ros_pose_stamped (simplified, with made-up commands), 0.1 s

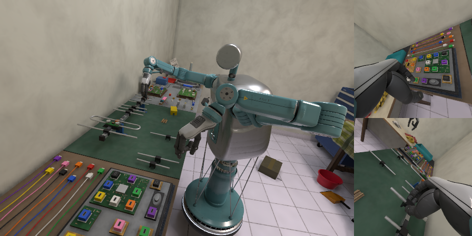R 586 -210 960, 1 0 -100, 23 97 0, 12, tips 15 33 124, 24 60 125, 7 60 125. L 385 471 1016, 0 0 -100, -86 -50 0, 21, tips 15 -22 124, 15 -72 125, 7 -43 74. Base. Camera 490 955 1376, -11 -89 -44, -99 5 14
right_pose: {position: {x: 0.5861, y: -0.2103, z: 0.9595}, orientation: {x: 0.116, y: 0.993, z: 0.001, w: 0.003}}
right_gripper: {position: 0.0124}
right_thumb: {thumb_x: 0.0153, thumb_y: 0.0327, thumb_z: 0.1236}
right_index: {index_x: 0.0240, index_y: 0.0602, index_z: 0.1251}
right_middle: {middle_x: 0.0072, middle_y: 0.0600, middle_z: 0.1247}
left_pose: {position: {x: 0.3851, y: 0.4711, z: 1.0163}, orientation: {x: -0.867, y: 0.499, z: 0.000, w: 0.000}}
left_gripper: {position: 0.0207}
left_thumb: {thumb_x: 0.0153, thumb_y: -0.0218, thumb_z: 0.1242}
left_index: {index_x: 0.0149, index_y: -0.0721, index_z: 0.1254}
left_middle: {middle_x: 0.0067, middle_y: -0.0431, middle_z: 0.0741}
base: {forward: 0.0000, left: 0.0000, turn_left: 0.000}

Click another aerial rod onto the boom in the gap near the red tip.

right_pose: {position: {x: 0.6031, y: -0.2600, z: 0.9395}, orientation: {x: 0.116, y: 0.993, z: -0.002, w: 0.003}}
right_gripper: {position: 0.0004}
right_thumb: {thumb_x: 0.0180, thumb_y: 0.0538, thumb_z: 0.1161}
right_index: {index_x: 0.0214, index_y: 0.0493, index_z: 0.1212}
right_middle: {middle_x: 0.0061, middle_y: 0.0496, middle_z: 0.1203}
left_pose: {position: {x: 0.3852, y: 0.4715, z: 1.0161}, orientation: {x: -0.867, y: 0.499, z: 0.000, w: 0.000}}
left_gripper: {position: 0.0206}
left_thumb: {thumb_x: 0.0155, thumb_y: -0.0220, thumb_z: 0.1242}
left_index: {index_x: 0.0150, index_y: -0.0722, index_z: 0.1257}
left_middle: {middle_x: 0.0066, middle_y: -0.0432, middle_z: 0.0736}
